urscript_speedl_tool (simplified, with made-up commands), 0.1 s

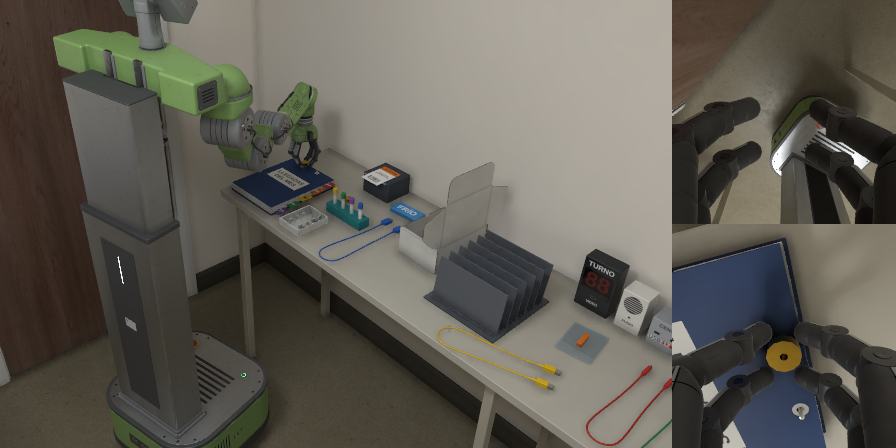R -86 1147 2142, 0 100 0, 86 0 50, 15, tips 19 -15 147, 18 15 147, -18 15 146, -18 -16 147. L -636 1129 2159, 0 100 0, 100 0 -7, 33, tips 18 25 147, 18 -25 147, -18 -25 147, -18 25 147. Base. Camera 1198, 1 55 83, 100 -2 0

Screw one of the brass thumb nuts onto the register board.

right: speedl(in_tool([0.008, 0.000, 0.002, -0.02, -0.01, -2.21]), a=5)
right: rq_move(225)
right: set_thumb([0.000, 0.000, 0.000])
right: set_index([0.000, 0.000, 0.000])
right: set_middle([0.000, 0.000, 0.000])
right: set_ring([0.000, 0.000, 0.000])
left: speedl(in_tool([0.000, 0.000, 0.000, 0.00, 0.00, 0.00]), a=5)
left: rq_move(187)
left: set_thumb([0.000, 0.000, 0.000])
left: set_index([0.000, 0.000, 0.000])
left: set_middle([0.000, 0.000, 0.000])
left: set_ring([0.000, 0.000, 0.000])
set_base([0.000, 0.000, 0.00])
